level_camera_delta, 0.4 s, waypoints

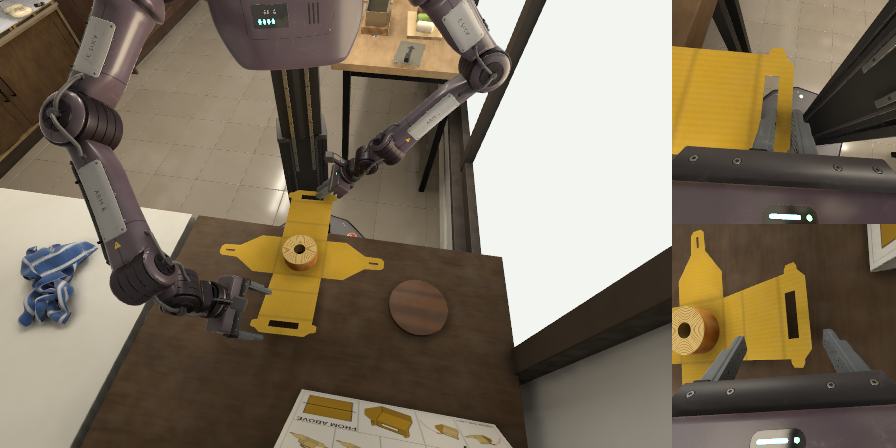R -174 730 271, 52 85 12, -12 21 -97, 90. L -55 823 711, -67 74 7, 11 0 99, 17. Base. Camera 833, 0 82 58, 100 1 0

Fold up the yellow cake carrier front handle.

R500500500 L500487499508500499492 B500500500
